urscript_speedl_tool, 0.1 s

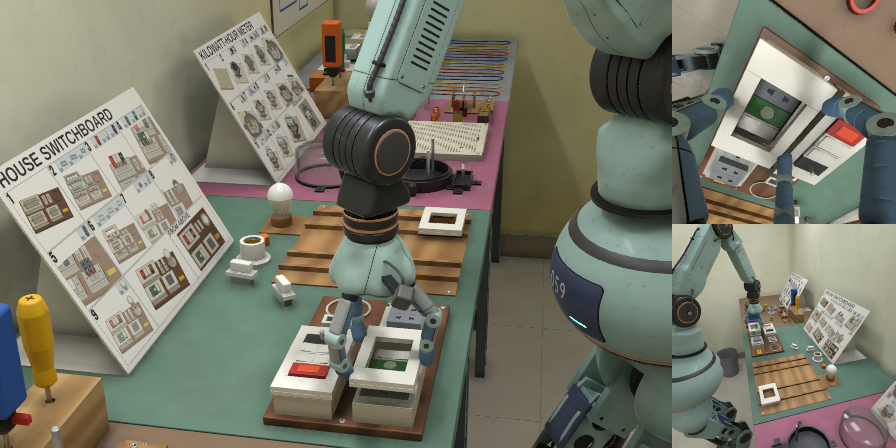R 28 540 894, 1 100 2, -98 1 19, 85, tips 0 -59 147, 39 25 146, -39 23 146. Base. Camera 611, -1 39 92, 100 3 0

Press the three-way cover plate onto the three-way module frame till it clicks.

speedl(in_tool([-0.004, -0.002, 0.021, 0.04, 0.04, 0.00]), a=5)
rq_move(130)
set_thumb([0.000, 0.000, 0.000])
set_index([0.000, 0.000, 0.000])
set_middle([0.000, 0.000, 0.000])
set_base([0.000, 0.000, 0.00])
